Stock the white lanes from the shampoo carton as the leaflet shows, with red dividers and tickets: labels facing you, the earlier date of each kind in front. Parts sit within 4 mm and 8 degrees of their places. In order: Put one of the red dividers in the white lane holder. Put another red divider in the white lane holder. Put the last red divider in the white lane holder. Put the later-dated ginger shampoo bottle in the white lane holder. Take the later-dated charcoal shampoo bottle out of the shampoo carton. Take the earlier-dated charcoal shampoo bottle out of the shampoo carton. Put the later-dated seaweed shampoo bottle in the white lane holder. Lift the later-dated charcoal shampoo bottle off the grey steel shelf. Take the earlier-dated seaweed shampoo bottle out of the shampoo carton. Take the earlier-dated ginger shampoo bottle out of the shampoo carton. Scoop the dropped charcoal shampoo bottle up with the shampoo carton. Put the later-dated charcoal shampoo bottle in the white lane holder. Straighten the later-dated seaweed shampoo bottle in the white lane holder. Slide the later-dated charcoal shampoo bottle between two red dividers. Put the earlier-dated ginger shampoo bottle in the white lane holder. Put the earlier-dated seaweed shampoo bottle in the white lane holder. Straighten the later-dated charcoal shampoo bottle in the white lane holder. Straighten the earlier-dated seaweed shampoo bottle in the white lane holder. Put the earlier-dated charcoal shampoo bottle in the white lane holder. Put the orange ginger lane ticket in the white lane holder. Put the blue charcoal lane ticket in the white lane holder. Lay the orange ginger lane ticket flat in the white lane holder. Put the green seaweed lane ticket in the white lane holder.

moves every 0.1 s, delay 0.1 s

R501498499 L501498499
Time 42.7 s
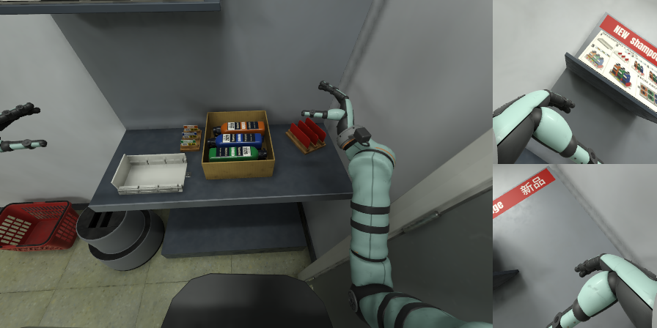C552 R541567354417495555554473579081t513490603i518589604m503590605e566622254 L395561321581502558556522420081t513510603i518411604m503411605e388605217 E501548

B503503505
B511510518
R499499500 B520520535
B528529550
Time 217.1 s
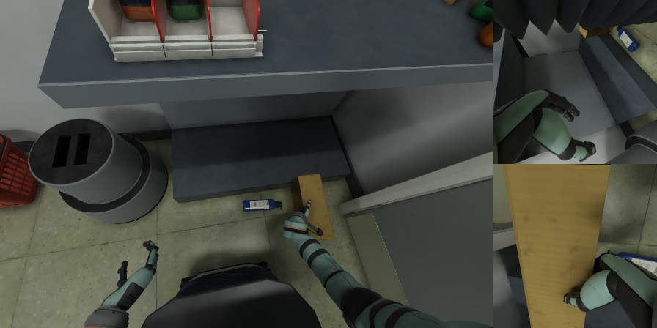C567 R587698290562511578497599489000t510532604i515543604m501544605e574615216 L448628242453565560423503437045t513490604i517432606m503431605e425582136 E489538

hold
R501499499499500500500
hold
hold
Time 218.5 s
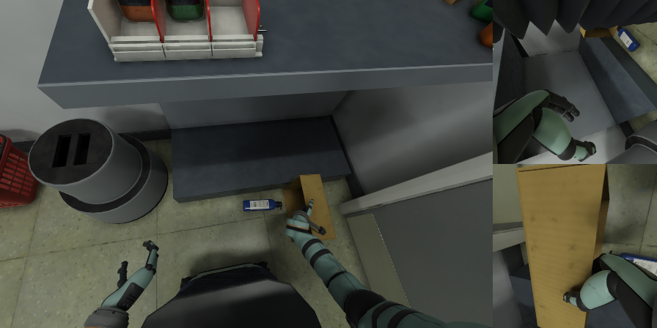C567 R588696291562511578497599488000t511533604i515544605m501543605e575615214 L447628242453565560423503437045t513490604i517432606m503431605e425581136 E489538

R495499498
R494499498
R493499498
R493499499
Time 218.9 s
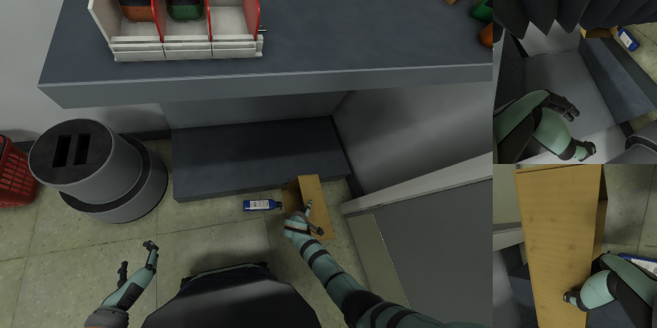C567 R586696290562511578497599488000t512533604i515544605m501543605e574615214 L447628242453565560423503437045t513490604i517432606m503431605e425581136 E489538

R494499499
R494498498
R493498498
R493499499t504522490i502486493
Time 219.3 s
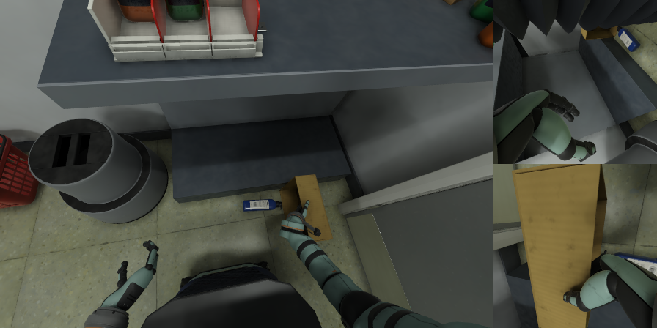C567 R583696289562511578497599488000t511533604i515544605m501543605e572615214 L447628242453565560423503437045t513490604i517432606m503431605e425581136 E489538

R493499499
R494498498
R494498498
R493499498
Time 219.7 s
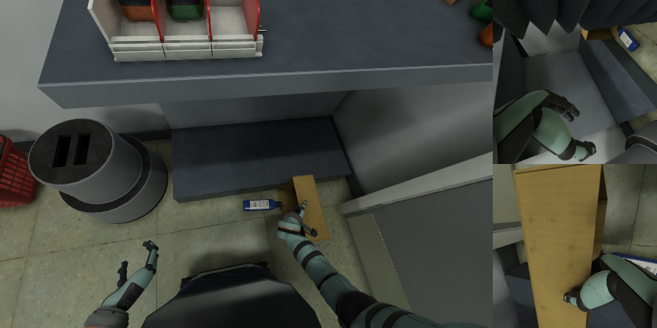C567 R580696289562511578497599488000t511533604i514544604m501543605e571615214 L447628242453565560423503437045t513490604i517432606m503431605e425581136 E489538

R493499499
R494498499
R494498498
R493498498
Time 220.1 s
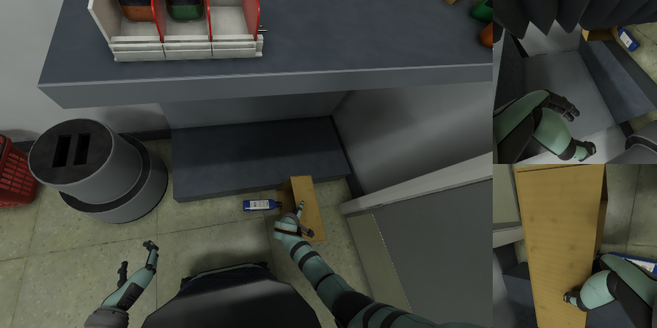C567 R577696288562511578497599488000t511533604i514544604m501543605e569615214 L447628242453565560423503437045t513490604i517432606m503431605e425581136 E489538

R493499499
R494499499
R495498498
R497498499
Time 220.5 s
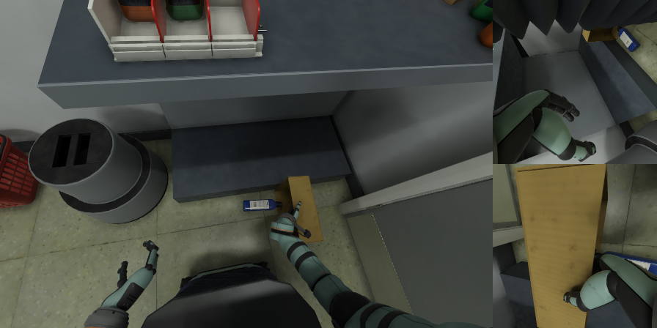C567 R574696288562511578497599488000t511533604i514544604m501544605e567616214 L448628242453565560423503437045t513490604i517432606m503431605e425581136 E489538

hold
hold
hold
R499497499501500500500
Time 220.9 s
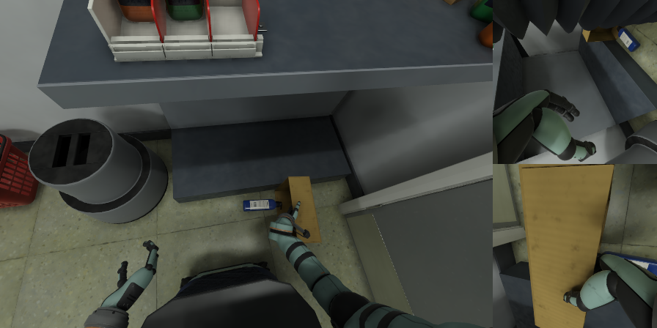C567 R574696288562511578497599488000t511533604i514544604m501544605e567616213 L447628242453565560423503437045t513490604i517432606m503431605e425581136 E489538

R498495498502500500500
R498494498502500500500
R498493499502500500500
R498493499502500500500
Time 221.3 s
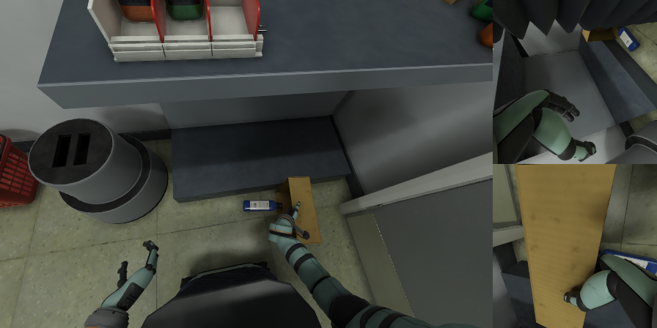C567 R573695287562510578497599490000t511533604i514544604m501544605e567615212 L447627242453565560423503437045t513490604i517432606m503431605e425581136 E489538

R498493499503500500500
R498493499
R498492499502500501500
R498490499503500501500e506499497
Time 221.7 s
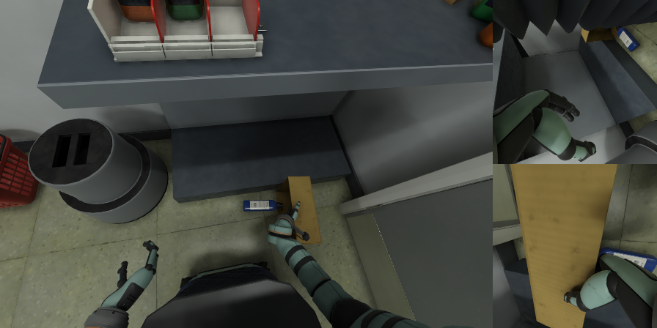C567 R572693287562508578497600493000t511533604i514544604m501544605e567615210 L447628242453565560423503437045t513490604i517432606m503431605e425581136 E489538

R499488500t504521490i502485493m503490494e508499498
R499488500502500500500e507499498
R497489499t504521491i501486494e506500497
R497488499i499488495m501489494e505500497
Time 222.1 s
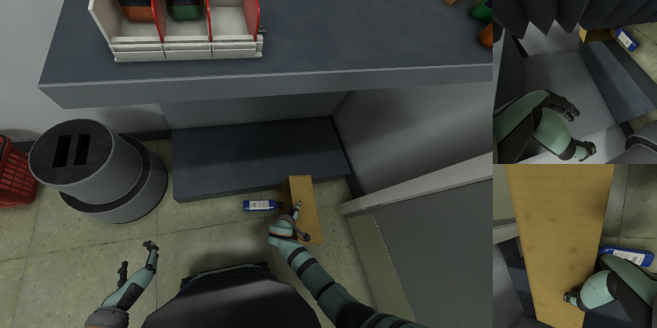C567 R571689287562506578496600496000t512533604i518544605m503544605e570615208 L447628242453565560423503437045t513490604i517432606m503431605e425581136 E489538

R496488499i498490496e504499498
R496488500e504499499
R496488499500500500500i499488495e504500499
R496488499499500500500e504500499
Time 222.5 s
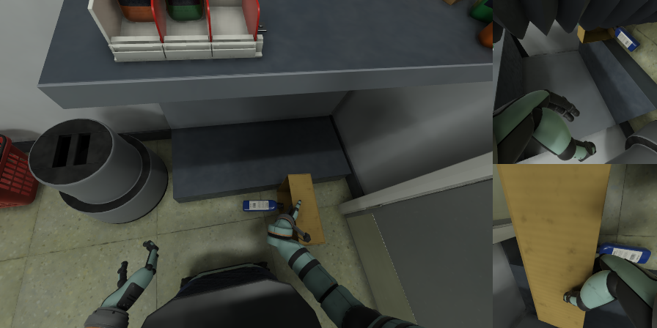C567 R569684287562506578496600496000t511533604i518544605m502545605e572614207 L447628242453565560423503437045t513490604i517432606m503431605e425581136 E489538

R496488500e503499499
R495488499i500487494e503499500
R495489499500500500500e503500500
R495489500t505522490i501486493e503500500
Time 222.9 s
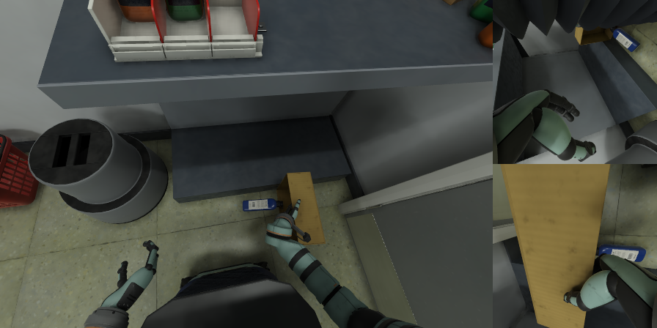C567 R567680287562507578497600494000t510533604i514544605m502545605e574614206 L447628242453565560423503437045t513490604i517432606m503431605e425581136 E489538

R495489500500500500500e503500501
R495488499e502499501
R495488499499500500500i496492496e502500501
R494489499i495494497e502500502
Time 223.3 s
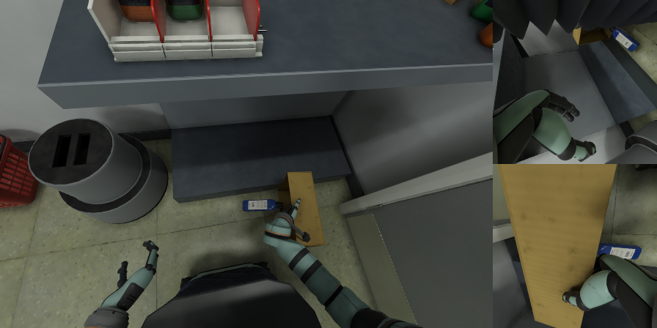C567 R565675286562507578497600494000t512532604i522542604m502544605e575614206 L447628242453565560423503437045t513490604i517432606m503431605e425581136 E489538

R494490499e501500502
R494490500500500500500i498490495m502488493e499500500
R494490499e498501499
R495490499499500500500t505521491i499488495e499501500
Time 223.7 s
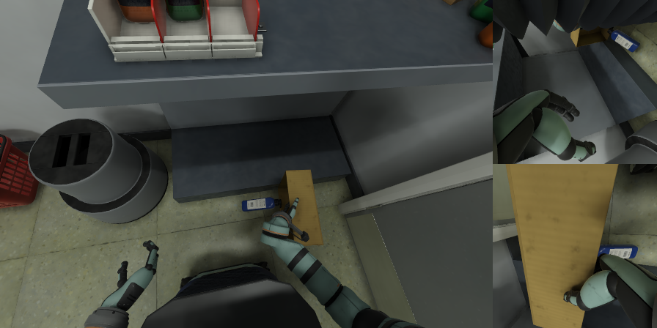C567 R562672286562508578497600492000t511534604i518544605m501545606e576613206 L447628242453565560423503437045t513490604i517432606m503431605e425581136 E489538

R495491499e500500502
R495492500e502500504
R496493499e502500504
hold
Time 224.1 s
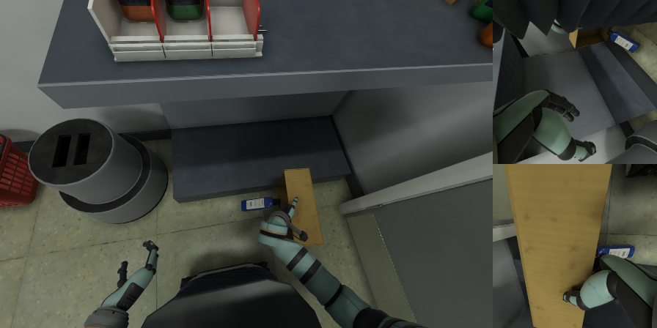C567 R560669286562509578497600491000t512533604i521543605m501545605e576613206 L447627242453565560423503437045t513490604i517432606m503431605e425581136 E489538

R500497500
hold
hold
hold
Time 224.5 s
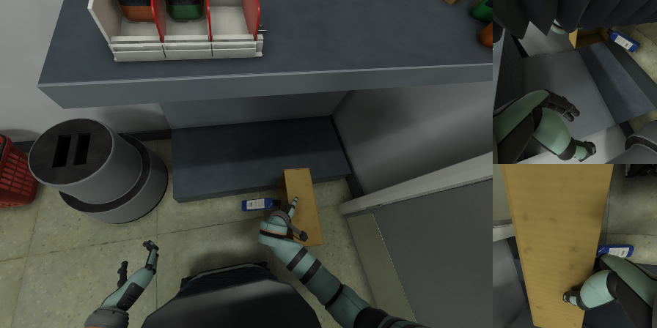C567 R560668286562509578497600491000t512533604i521543605m501545605e576613206 L447628242453565560423503437045t513490604i517432606m503431605e425581136 E489538

hold
Rt505522490m503488493
hold
hold
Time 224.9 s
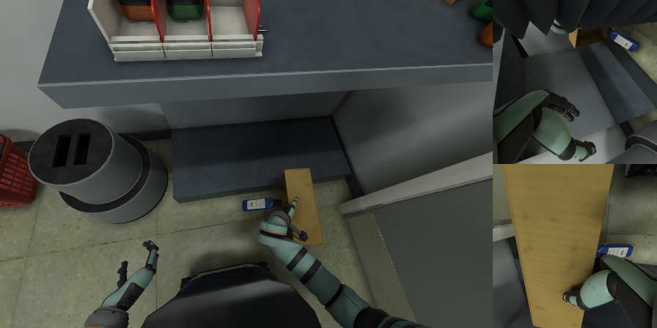C567 R560668286562509578497600491000t513533604i521543605m505545605e576613206 L447628242453565560423503437045t513490604i517432606m503431605e425581136 E489538

Ri495488494m498486492
hold
hold
hold
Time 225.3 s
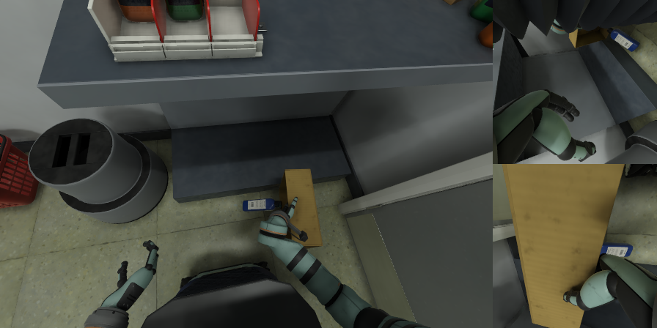C567 R560668286562509578497600491000t511534604i515544605m503545606e576613206 L447628242453565560423503437045t513490604i517432606m503431605e425581136 E489538

Rt508522490m502487492
hold
hold
hold
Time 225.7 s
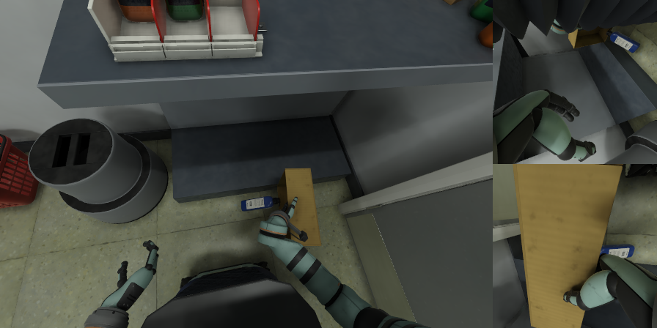C567 R560668286562509578497600491000t511534604i514544605m502545605e576613206 L447628242453565560423503437045t513490604i517432606m503431605e425581136 E489538

hold
hold
hold
hold
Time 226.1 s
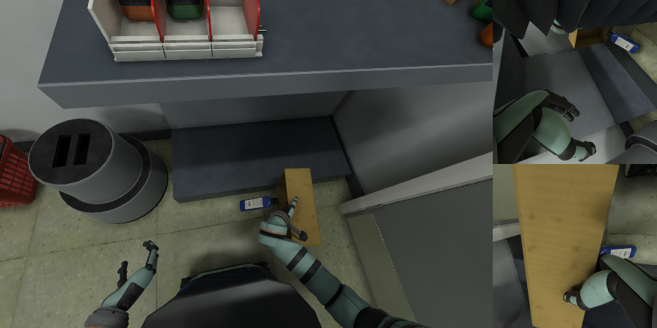C567 R560668286562509578497600491000t512534604i514544605m502545605e576613206 L447628242453565560423503437045t513490604i517432606m503431605e425581136 E489538

hold
Rt506521490i502487494
hold
hold
